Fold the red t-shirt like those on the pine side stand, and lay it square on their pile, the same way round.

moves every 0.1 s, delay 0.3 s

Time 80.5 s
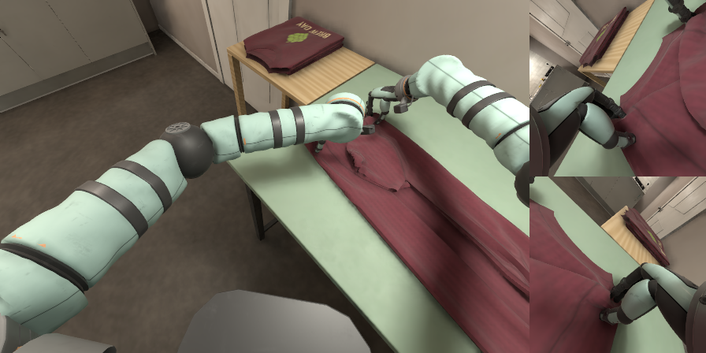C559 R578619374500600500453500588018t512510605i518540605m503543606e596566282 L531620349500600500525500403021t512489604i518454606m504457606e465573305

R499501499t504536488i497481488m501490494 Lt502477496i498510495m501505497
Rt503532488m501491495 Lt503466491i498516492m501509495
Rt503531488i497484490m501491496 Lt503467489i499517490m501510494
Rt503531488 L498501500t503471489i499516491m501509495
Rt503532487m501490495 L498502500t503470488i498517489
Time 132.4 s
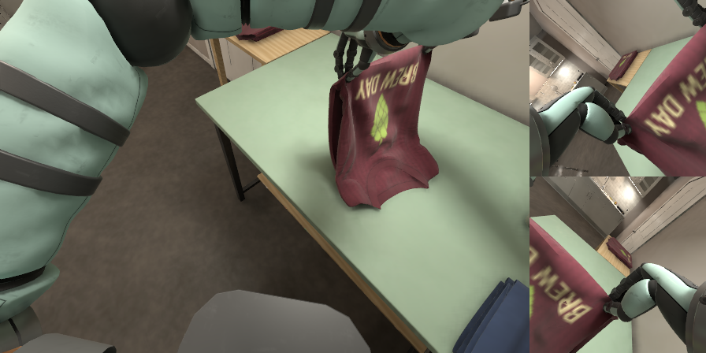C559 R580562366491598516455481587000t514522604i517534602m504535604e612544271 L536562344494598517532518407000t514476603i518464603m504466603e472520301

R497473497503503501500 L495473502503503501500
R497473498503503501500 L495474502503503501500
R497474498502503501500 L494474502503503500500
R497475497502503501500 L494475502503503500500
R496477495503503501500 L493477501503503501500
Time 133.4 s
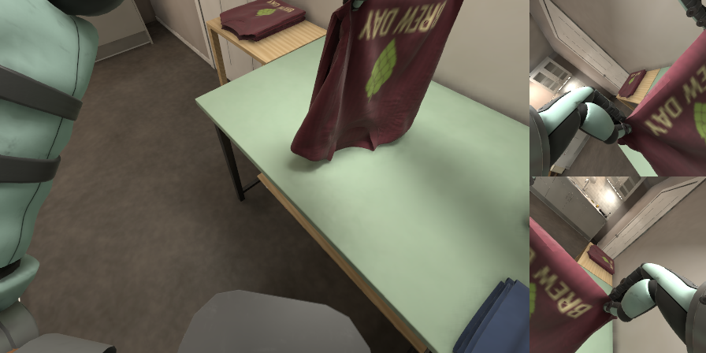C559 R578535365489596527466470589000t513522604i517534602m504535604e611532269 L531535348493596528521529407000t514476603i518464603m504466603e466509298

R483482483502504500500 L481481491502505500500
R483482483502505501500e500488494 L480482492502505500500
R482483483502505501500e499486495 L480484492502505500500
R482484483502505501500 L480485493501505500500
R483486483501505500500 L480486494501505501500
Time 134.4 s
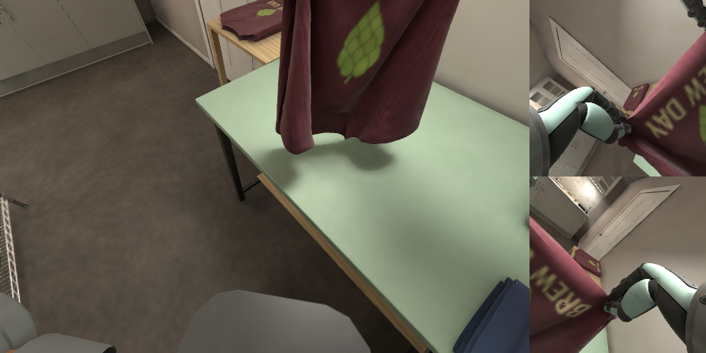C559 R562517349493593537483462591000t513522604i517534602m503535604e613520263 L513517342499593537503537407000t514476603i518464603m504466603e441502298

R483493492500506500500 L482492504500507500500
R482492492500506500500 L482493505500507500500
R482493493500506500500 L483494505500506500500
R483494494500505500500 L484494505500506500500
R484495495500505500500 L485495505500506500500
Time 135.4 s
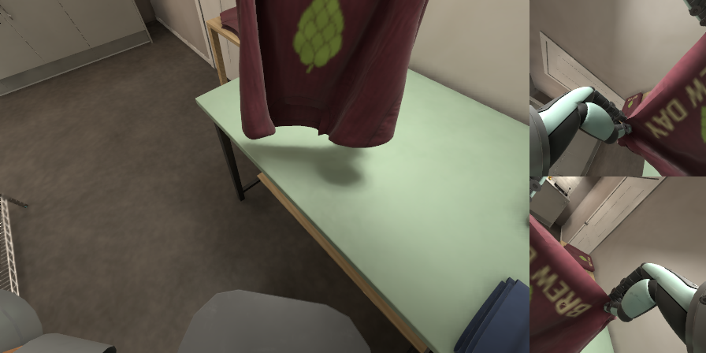C559 R545511342501593538503462592000t513522604i517534602m503535604e602509266 L496511347508593536481537409000t514476603i518464603m504466603e421510299

hold
hold
hold
L500498498
R500499498 L501498498
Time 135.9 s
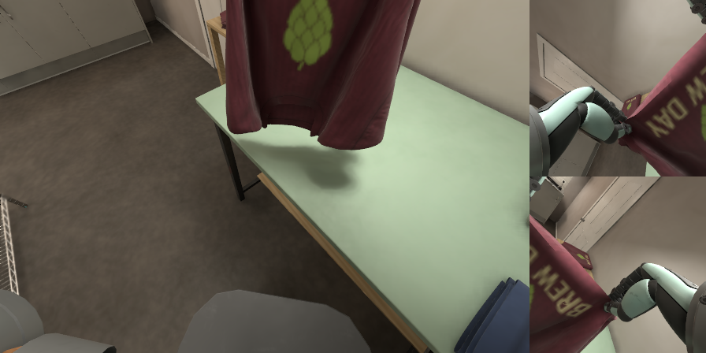C559 R542510341503593538507462592000t513522604i517534602m503535604e599507267 L493511349509593536477537410000t514476603i518464603m504466603e418512299

hold
L501499498
hold
hold
hold
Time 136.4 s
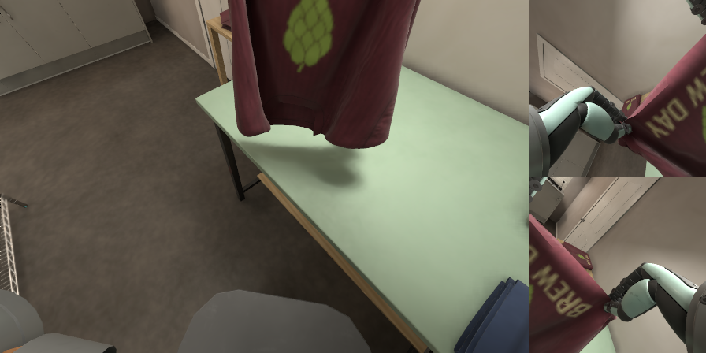C559 R542510341503593538507462592000t513522604i517534602m503535604e600507267 L493510348509593536477537410000t514476603i518464603m504466603e418512299

hold
hold
hold
hold
hold
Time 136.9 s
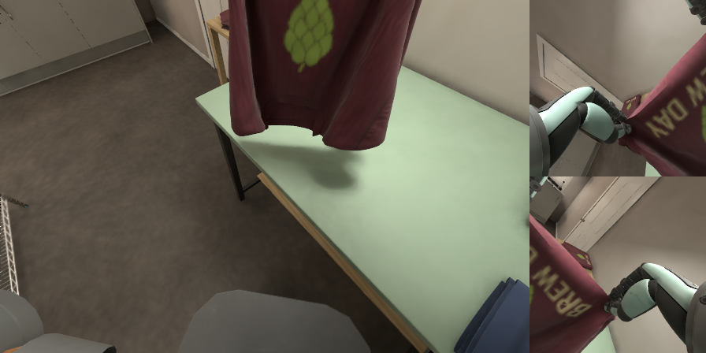C559 R542510341503593538507462592000t513522604i517534602m503535604e599507267 L493511348509593536477537410000t514476603i518464603m504466603e418512299

hold
hold
hold
hold
hold
hold
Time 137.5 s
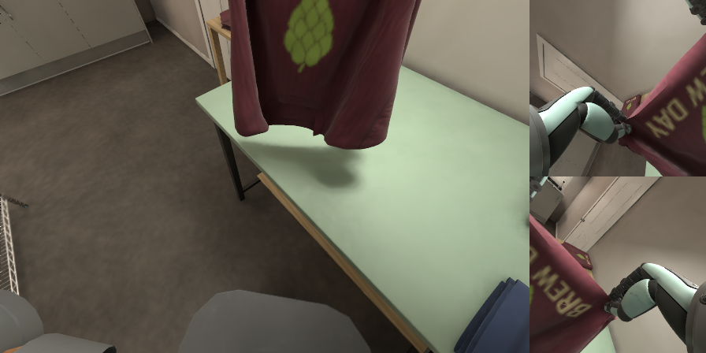C559 R542510341503593538507462592000t513522604i517534602m503535604e599507267 L493511348509593536477537410000t514476603i518464603m504466603e418512299

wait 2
B502503499
B504507497
B507512494
B511517492
B515523490
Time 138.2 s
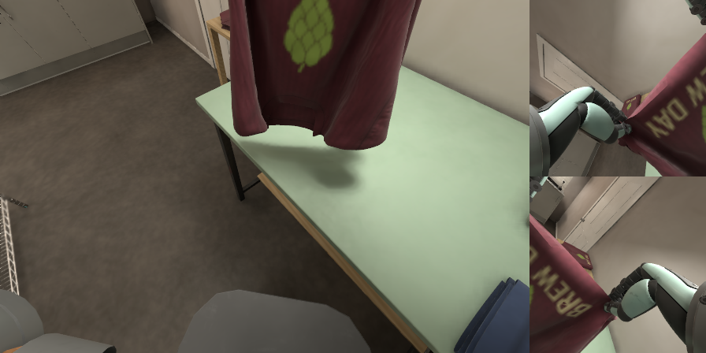C559 R542510341502593538507462592000t513522604i517534602m503535604e599507268 L493511348509593536477537410000t514476603i518464603m504466603e418512300

B517527488
B520531485
B523536483
B525540482
B528543481
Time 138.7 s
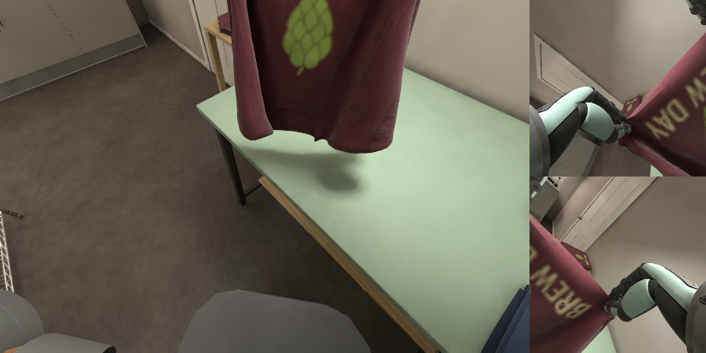C559 R542511341502593538507462592000t513522604i517534602m503535604e599507268 L493511349509593536477537410000t514476603i518464603m504466603e418513300

B530546479
B532549477
B534552476
B535555475
B536557474
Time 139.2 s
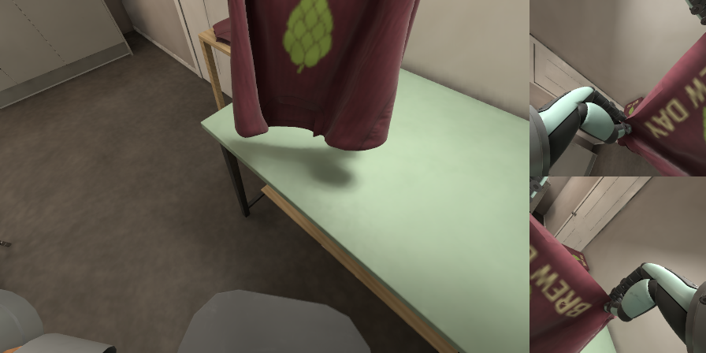C559 R542510341502593538507462592000t513522604i517534602m503535604e599507268 L493511349509593536477537410000t514476603i518464603m504466603e418512300

B538557473
B539558473
B539559473
B539560473
B539560472
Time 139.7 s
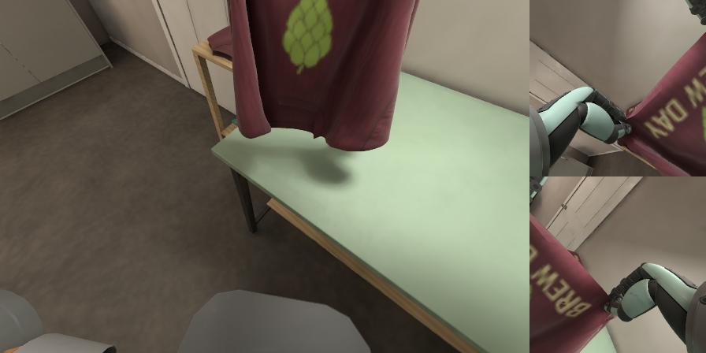C559 R542510341503593538507462592000t513522604i517534602m503536604e600507268 L493511348509593536477537410000t514475603i518464603m504466603e418512300

B538559472
B538558473
B537557474
B536554475
B534552476
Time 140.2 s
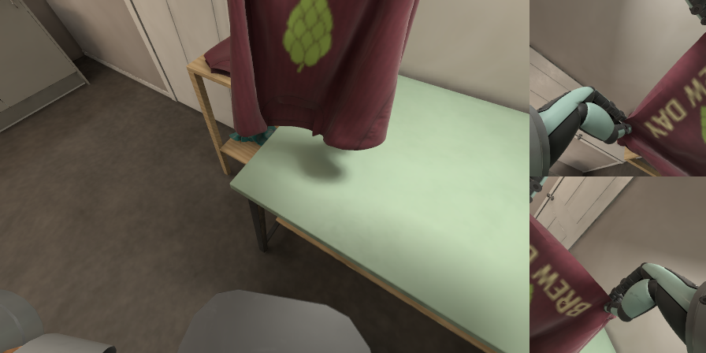C559 R542510341503593538507462592000t512522604i517534602m503536604e600507267 L493511348509593536477537410000t514475603i518464603m504466603e418512299

B532550477
B530547479
B528543480
B526540482
B523536483
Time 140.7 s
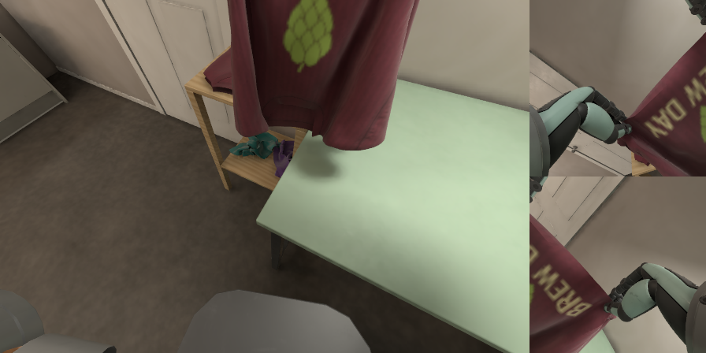C559 R542510341503593538507462592000t512522604i517534602m503536604e600507267 L493511348509593536477537410000t514475603i518464603m504466603e418512299

B520532485
B517527488
B514522490
B511518492
B508513494
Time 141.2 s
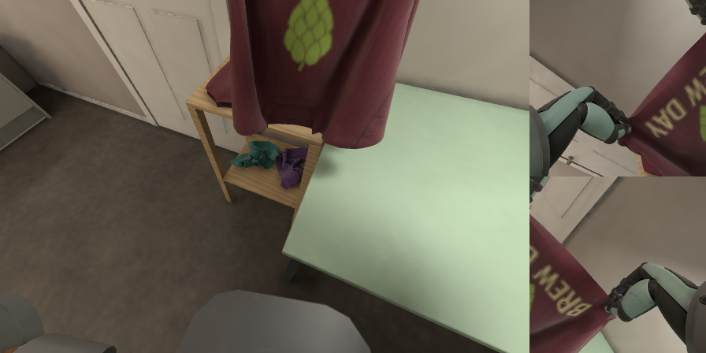C559 R542510341503593538507462592000t512522604i517534602m503536604e599507267 L493511348509593536477537410000t514475603i518464603m504466603e418512300

B505508496
hold
B501501500
B501501500
B501502499
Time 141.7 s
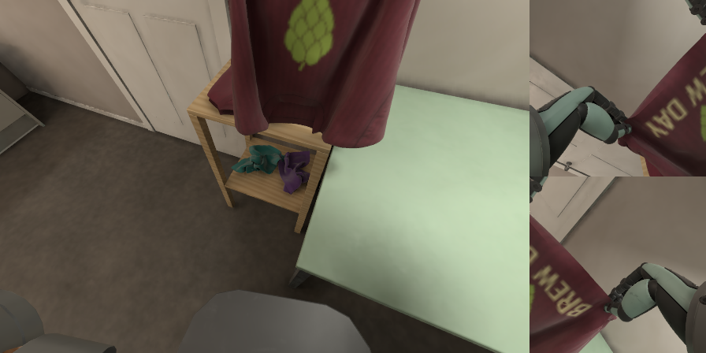C559 R542510340503593538507462592000t512522604i517534602m503536604e600507267 L493511348509593536477537410000t514475603i518464603m504466603e419512299

B501502498
B502503498
B503504498
B503505498
B503506498
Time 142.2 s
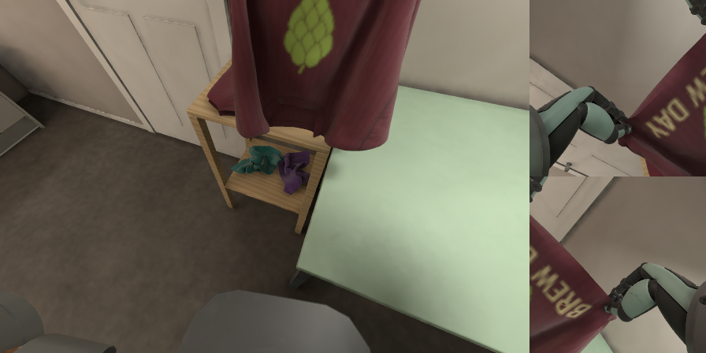C559 R542510341503593538507462592000t512522604i517534602m503536604e599507267 L493511348509593536477537410000t514475603i518464603m504466603e418512299

B504506497
B505506497
B505507497
B504508497
B504508496
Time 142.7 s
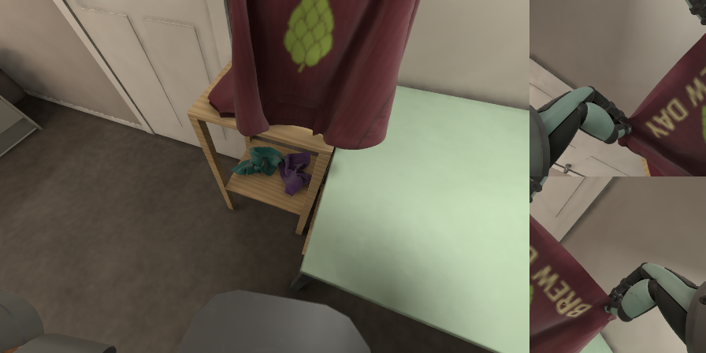C559 R542510341503593538507462592000t512522604i517534602m503536604e599507267 L493511348509593536477537410000t514475603i518464603m504466603e418512299

B505508496
B506509496
B506509496
B505509496
B505509496
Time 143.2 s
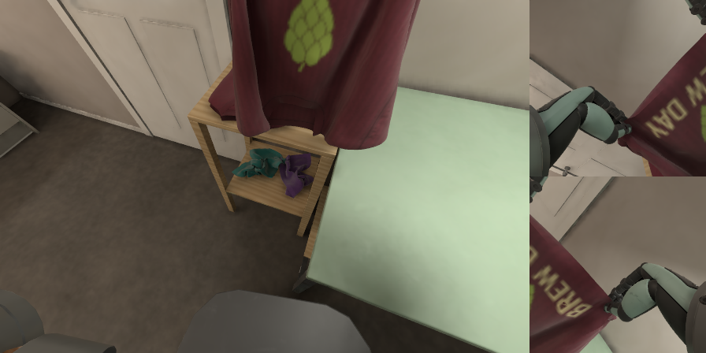C559 R542510341503593538507462592000t512522604i517534602m503536604e600507267 L493511348509593536477537410000t514475603i518464603m504466603e418512299

B506509496
B506508496
B505508496
B505509496
B505509496
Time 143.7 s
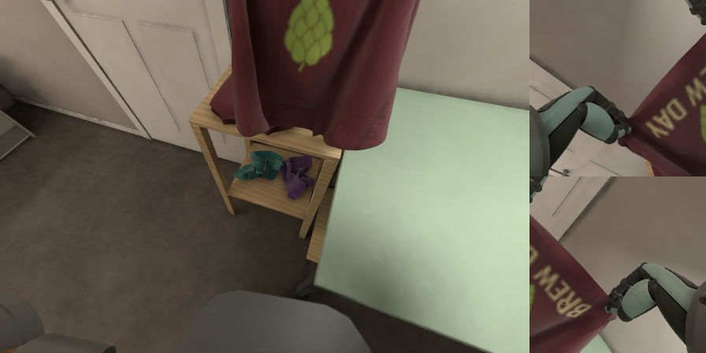C559 R542510341503593538507462592000t512522604i517534602m503536604e600507267 L493511348509593536477537410000t514475603i518464603m504466603e418512299

B505508497
B505507497
B504507497
B504506497
B504506497
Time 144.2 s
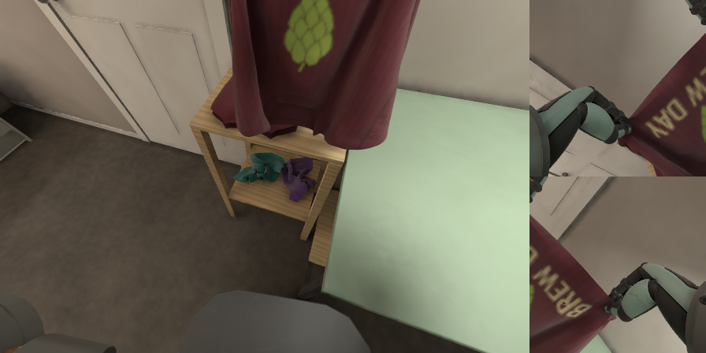C559 R542510341503593538507462592000t512522604i517534602m503536604e600507267 L493511348509593536477537410000t514475603i518464603m504466603e418512299

B503505497
B503504498
B503504499
B502504499
B501503499
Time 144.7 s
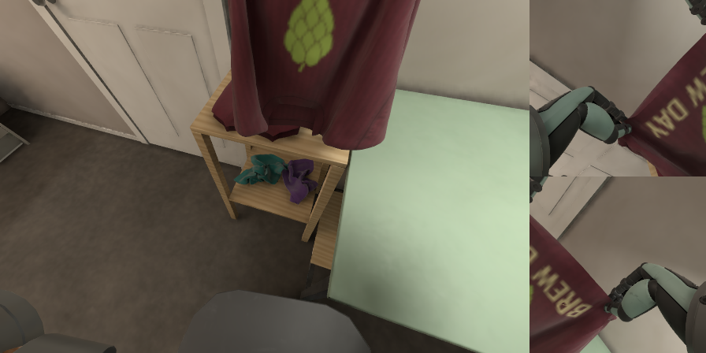C559 R542510341503593538507462592000t512522604i517534602m503536604e600507267 L493511348509593536477537410000t514475603i518464603m504466603e418512299

hold
B501500499
hold
hold
hold
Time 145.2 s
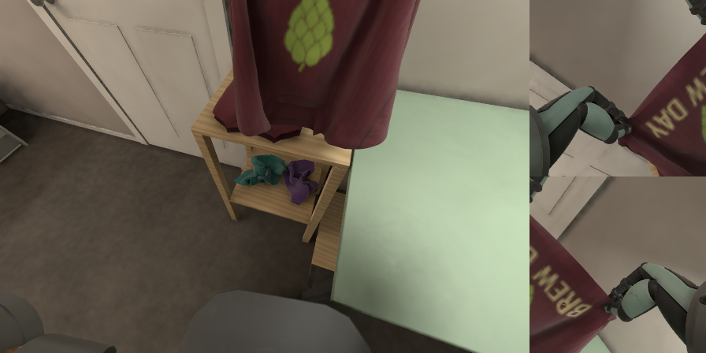C559 R542510341503593538507462592000t512522604i517534602m503536604e600507267 L493511348509593536477537410000t514475603i518464603m504466603e418512299

hold
hold
hold
hold
hold
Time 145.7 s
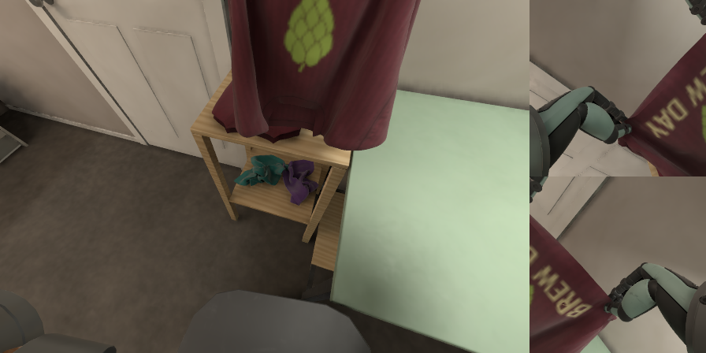C559 R542510341503593538507462592000t512522604i517534602m503536604e599507267 L493511348509593536477537410000t514475603i518464603m504466603e418512299

hold
hold
hold
hold
hold
